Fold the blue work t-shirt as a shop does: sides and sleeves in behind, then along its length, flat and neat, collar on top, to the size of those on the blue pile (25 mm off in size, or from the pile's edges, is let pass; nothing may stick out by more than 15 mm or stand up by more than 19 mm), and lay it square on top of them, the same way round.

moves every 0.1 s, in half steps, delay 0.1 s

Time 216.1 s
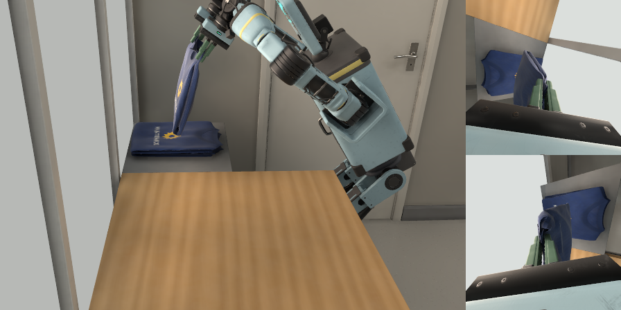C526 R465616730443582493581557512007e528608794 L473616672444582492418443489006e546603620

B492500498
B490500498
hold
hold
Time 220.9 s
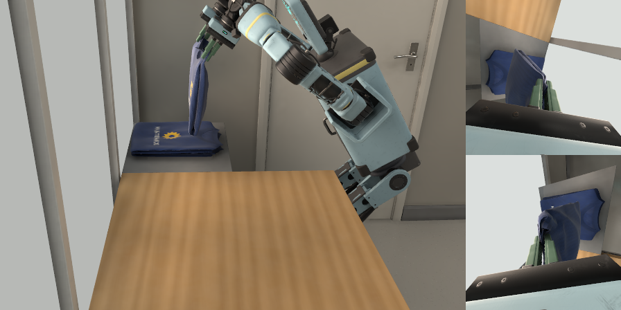C526 R469616731443582493581557511007e532608794 L477616674443582493419443490006e549603621

hold
hold
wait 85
R493500502 L493500500
R485500503500500503500 L484500501500500503500
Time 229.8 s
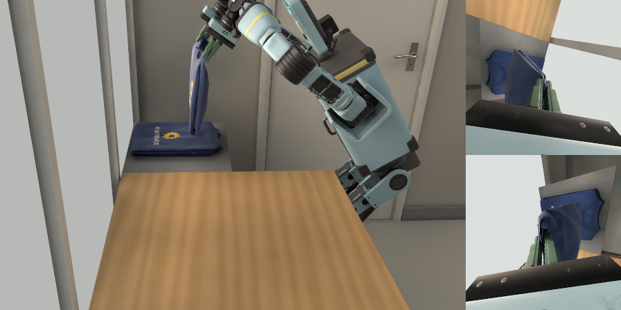C526 R469616731443582493581557511007e532608794 L477616674443582493419443490006e549604621

R476500502499500504500 L475500503499500504500
R470500503499500504500 L469500504499500504500
R466502504501500506500 L466502504501500506500
R464502505500500507500 L465502503500500507500e479518514
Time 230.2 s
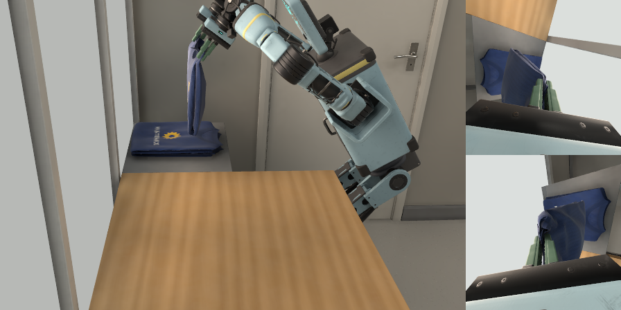C526 R463616732441580493579560511007e531609793 L470616674441580493420440490006e547605624

R464502505500500507500 L463502502500500507500
R464502505501500506500 L462502504501500506500
R464504505499500504500 L462502504498500506500
R464504505498500506500 L462504504498500506500
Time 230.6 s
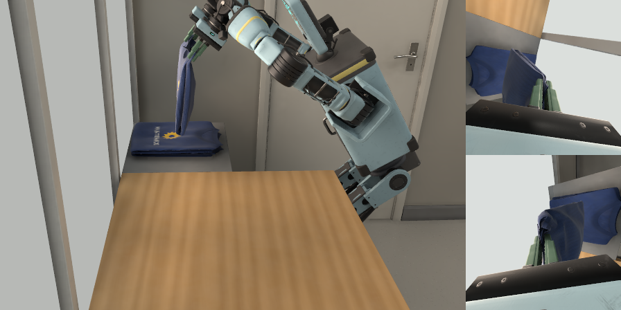C526 R455616732438578493577562510007e530611791 L463616675438578493423438490006e543608628

R464504505500500507500 L462504504500500507500
R465504503500500507500 L463504502500500507500
R465504503500502507500 L465504503500500507500
R464506505500500507500 L464506505500500507500
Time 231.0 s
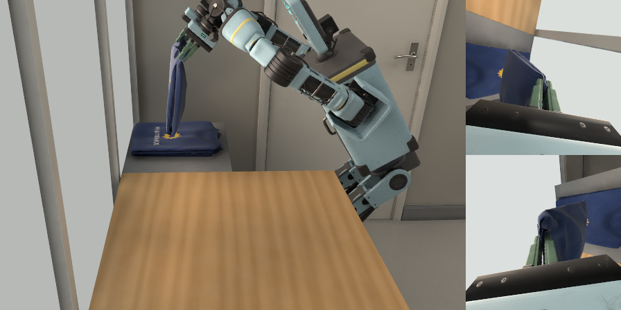C526 R447618733435575492575566509007e529612788 L454618675435575492425434491006e540609632

R464506505500500507500 L463506502500500507500
R465506503500500507500 L463506502500500507500
R466506502500500507500 L463508502500500507500
R465508503500500507500 L464510505500502507500
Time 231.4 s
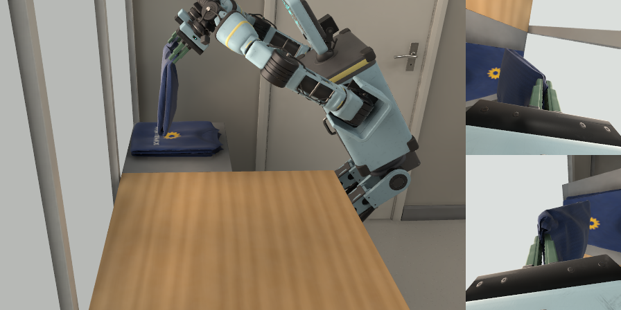C526 R439619734431572492572569509007e528614785 L446619676431572492429431492006e538612636

R466512504500502507500 L465510503500502507500
R466514504500502507500 L466512502500500507500e492506517
R468512503500500507500 L466514502500500507500e491506518
R468514503500500507500 L466512502500500507500e492510517
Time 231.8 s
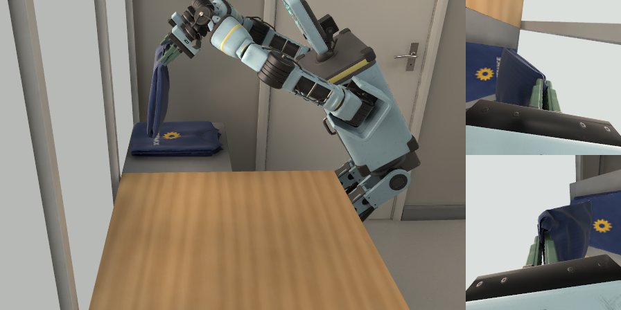C526 R432622735428569492568573508007e526617782 L438622676428569492432427493006e536614640

R468516503500500507500 L468516503500500507500
R468518503500500507500 L468518503500502507500
R470516503500502507500 L466518502500502507500
R470518503500502507500 L468518503500500507500
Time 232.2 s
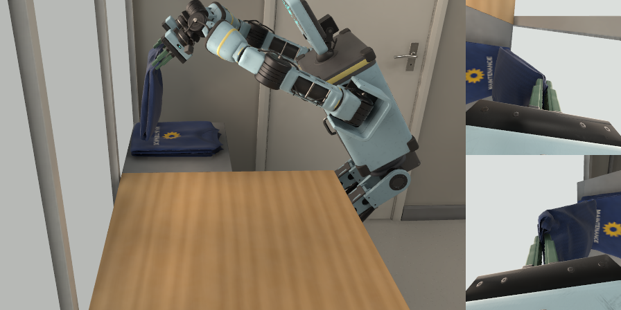C526 R424626735425565492565576507007e525620779 L431626677425565492435424494006e533617644

R472518501 L472516501501500506500
R475516503499500504500 L474516501501500506500
R480512500499500504500 L479512501499500504500
R486510502499500504500 L484510501499500504500
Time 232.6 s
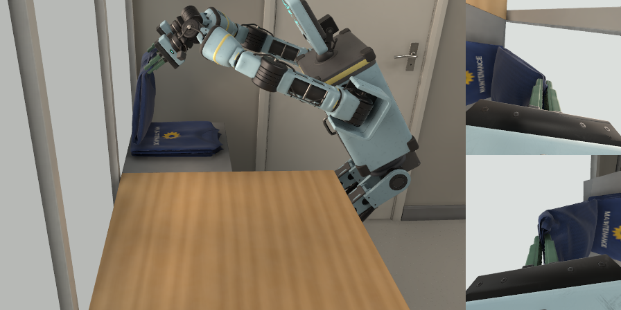C526 R418630736422563492562578506007e524623775 L424630677422562492438422494006e532621648

R493504500
R497500500500500503500 L498500499
hold
hold
